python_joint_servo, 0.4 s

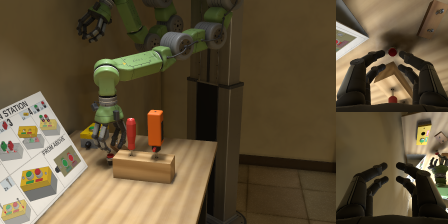R joints -3 -32 85 100 114 149 5, 482 -195 405, 63 -5 -77, -29 91 -29, 18, tips 18 -17 147, 18 17 146, -18 17 147, -18 -17 147. L joints -4 29 41 16 32 -103 38, 634 155 74, 0 0 -100, -100 -2 0, 30, tips 18 22 147, 18 -23 147, -18 -23 147, -18 23 147. Torso joints 823. Base. Camera 1309 1132 579, -66 -68 -31, -72 70 0
right.servo_j([-0.058, -0.556, 1.484, 1.738, 1.983, 2.607, 0.087])
right.gripper.move(0.018)
right.move_thumb(0.018, -0.017, 0.147)
right.move_index(0.018, 0.017, 0.146)
right.move_middle(-0.018, 0.017, 0.147)
right.move_ring(-0.018, -0.017, 0.147)
left.servo_j([-0.076, 0.508, 0.707, 0.274, 0.562, -1.799, 0.660])
left.gripper.move(0.030)
left.move_thumb(0.018, 0.022, 0.147)
left.move_index(0.018, -0.023, 0.147)
left.move_middle(-0.018, -0.023, 0.147)
left.move_ring(-0.018, 0.023, 0.147)
torso.move(0.823)
base.move(0.000, 0.000, 0.000)

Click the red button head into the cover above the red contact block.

right.servo_j([-0.057, -0.555, 1.484, 1.739, 1.984, 2.607, 0.087])
right.move_index(0.018, 0.017, 0.147)
left.servo_j([-0.077, 0.503, 0.704, 0.279, 0.556, -1.791, 0.654])
left.gripper.move(0.029)
left.move_thumb(0.018, 0.023, 0.147)
